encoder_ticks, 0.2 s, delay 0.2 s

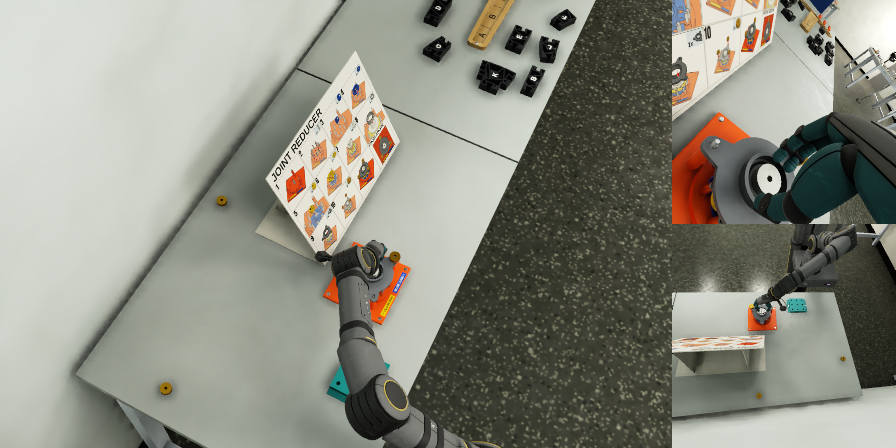R joints -14 51 -67 89 18 46 54, 442 -336 100, 0 0 -100, -14 -99 0, 33, tips 12 16 104, 18 62 106, 3 62 106. Torso joints 534. Base. Camera 211 411 1598, 20 -47 -86, -89 -46 4
1884,2633,1282,3065,2256,2574,2659,33,12,16,104,18,62,106,3,62,106,534,0,0,2048

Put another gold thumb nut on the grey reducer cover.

1717,2539,1326,3151,2228,2451,2520,34,12,16,104,18,62,106,3,62,105,534,0,0,2048
